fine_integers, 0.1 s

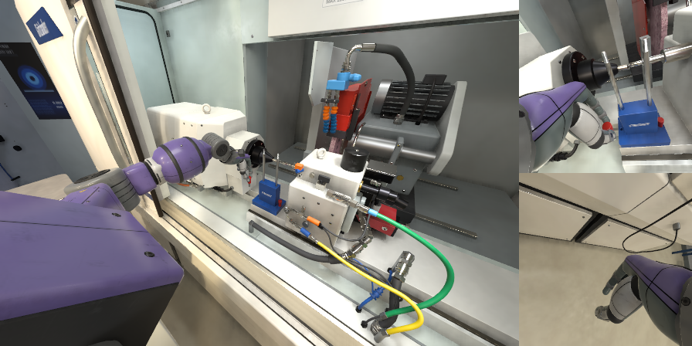R 59 -372 640, -48 4 -88, 68 -62 -39, 13, tips 14 27 125, 15 67 125, 6 43 74, -10 40 66. L 530 454 1068, 15 -22 -96, -94 -35 -7, 5, tips 16 -32 124, 16 -60 125, 6 -45 63, -11 -43 56. Base. Head 37 31. Camera 76 54 1456, 68 52 -52, 60 -80 0
5940,-37206,63969,-25510,-12137,6222,1310,1439,2698,12461,1507,6668,12545,620,4349,7417,-980,4016,6563,53007,45393,106846,24757,-17425,3842,514,1623,-3218,12381,1630,-5967,12522,641,-4497,6296,-1075,-4305,5577,0,0,0,6494,5487

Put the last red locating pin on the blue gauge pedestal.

5953,-37209,63967,-25511,-12138,6217,1281,1453,2754,12413,1492,6578,12490,634,4322,7402,-978,4016,6572,55540,45495,102449,24815,-17423,3869,0,1736,-4221,12080,1758,-4995,12215,638,-4509,6304,-1078,-4311,5579,-2,-1,0,6488,5488
